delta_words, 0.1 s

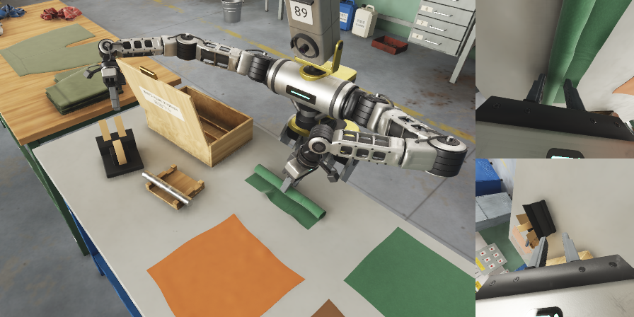R -435 668 1056, 16 71 -68, -17 70 69, 29. L 157 746 736, -28 95 14, -74 -12 -66, 37. Base. Camera 780, 0 66 76, 100 0 0

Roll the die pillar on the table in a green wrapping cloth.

R right 0 L right 6 up 16 near 5 tipaway 4 tipleft 1 close 5 B500500500
